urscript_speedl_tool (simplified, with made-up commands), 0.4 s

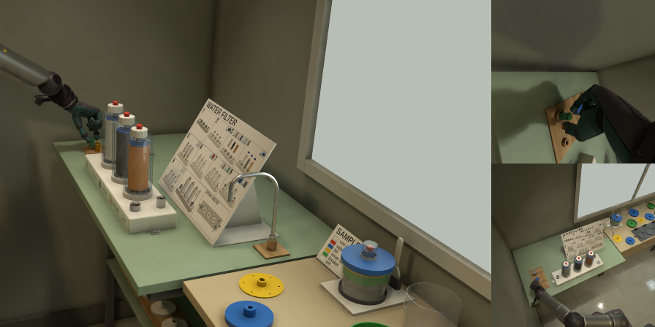R -464 697 1991, 37 91 -20, 47 0 88, 12, tips 15 28 124, 15 66 126, 6 43 74, -10 40 66, -22 39 60. Base. Camera 744, 3 35 94, 100 -8 0

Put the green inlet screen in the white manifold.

speedl(in_tool([0.003, 0.000, 0.005, 0.00, 0.00, -0.02]), a=5)
rq_move(247)
set_thumb([0.000, 0.009, 0.000])
set_index([0.004, -0.018, 0.001])
set_middle([0.000, 0.000, 0.000])
set_ring([0.000, 0.000, 0.000])
set_little([0.000, 0.000, 0.000])
set_base([0.000, 0.000, 0.000])
